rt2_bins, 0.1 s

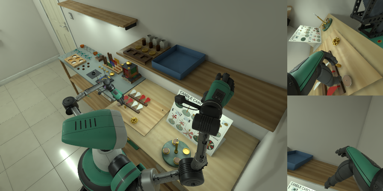R 465 -302 676, 63 44 -64, 73 -4 68, 96, tips 15 -12 123, 21 106 124, 4 106 125, -13 107 122, -28 104 102. L 419 446 75, 18 2 -98, -9 100 0, 44, tips 14 -17 125, 24 -76 125, 7 -76 125, -10 -40 66, -22 -39 60. Base. Camera -23 -514 1133, 43 58 -70, 75 -66 -9

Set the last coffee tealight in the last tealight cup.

0 128 128 128 128 128 128 0 128 128 128 128 128 128 128 128 128 128 128 128 128 128 128 128 136 126 127 128 133 139 128 128 128 128 128 128 128 128 128 128 128 128 128 128 128 128 128 128
